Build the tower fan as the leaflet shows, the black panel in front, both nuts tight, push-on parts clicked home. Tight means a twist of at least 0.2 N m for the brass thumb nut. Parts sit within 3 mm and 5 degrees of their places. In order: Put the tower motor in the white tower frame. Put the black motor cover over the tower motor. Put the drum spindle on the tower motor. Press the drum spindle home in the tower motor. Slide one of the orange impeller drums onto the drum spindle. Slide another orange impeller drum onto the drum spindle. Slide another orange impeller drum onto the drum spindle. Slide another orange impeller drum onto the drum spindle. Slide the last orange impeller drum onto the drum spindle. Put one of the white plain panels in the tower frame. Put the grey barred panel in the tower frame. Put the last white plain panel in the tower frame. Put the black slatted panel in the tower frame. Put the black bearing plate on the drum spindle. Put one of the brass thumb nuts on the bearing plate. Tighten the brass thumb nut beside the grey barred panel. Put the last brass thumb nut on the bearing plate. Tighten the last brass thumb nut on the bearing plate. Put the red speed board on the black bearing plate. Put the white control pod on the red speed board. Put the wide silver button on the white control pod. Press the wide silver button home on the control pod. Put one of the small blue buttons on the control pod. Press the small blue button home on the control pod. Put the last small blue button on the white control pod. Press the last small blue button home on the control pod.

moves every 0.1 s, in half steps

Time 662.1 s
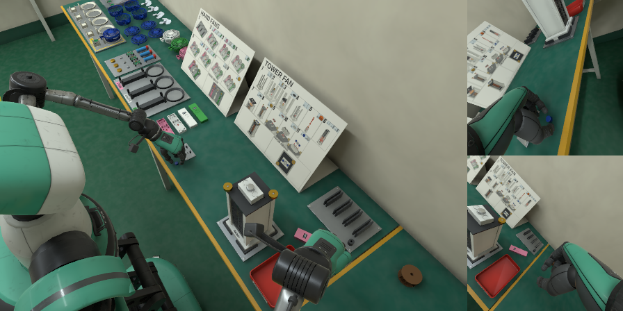C552 R532664306499600500567500574005t515533625i515561626m507543574r490540566l479539560e474647222 L433743431500600500402500521013t515473624i515434625m507456575r490460566l478461560e336656437

L500512500
L500500500500500500500
hold
hold
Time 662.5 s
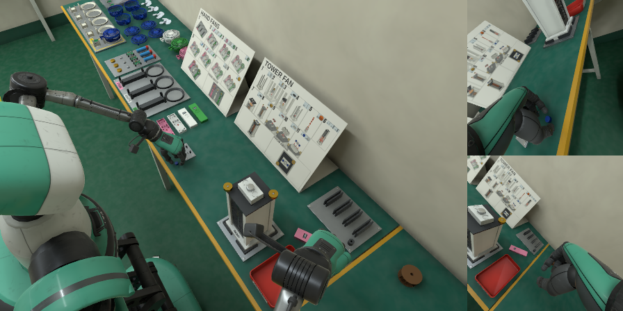C552 R532664306499600500567500574005t515533625i515561626m507543574r490540566l479539560e474647222 L434743430500600500402500521013t515473624i515434625m507456575r490460566l478461560e336656437

hold
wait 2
L497498501t500496500i500503500
L497498501499500502500t500495500i500505500
Lt500495500
